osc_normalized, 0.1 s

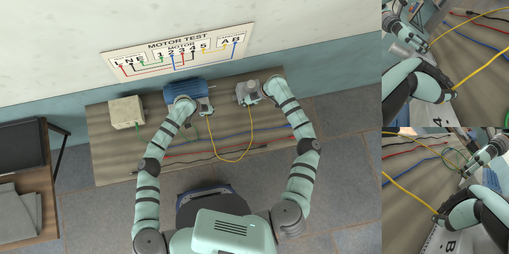R 546 -271 66, 0 0 -100, -1 100 0, 4, tips 20 32 104, 18 48 105, 3 49 106. L 539 -71 66, 1 0 -100, 0 100 0, 6, tips 14 -30 105, 17 -47 106, 3 -50 106. Base. Camera 196 33 1485, 21 -1 -98, -20 -98 -3

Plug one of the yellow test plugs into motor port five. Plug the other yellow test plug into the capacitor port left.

[-0.015, 0.000, 0.000, 0.000, 0.000, 0.000, 1.00, 0.000, 0.000, 0.000, 0.000, 0.000, 0.000, 0.000, 0.000, 0.000, 0.002, 0.001, -0.002, 0.000, 0.000, 0.000, 0.96, 0.000, 0.000, 0.000, 0.000, 0.000, 0.000, 0.000, 0.000, 0.000, 0.000, 0.000, 0.000]
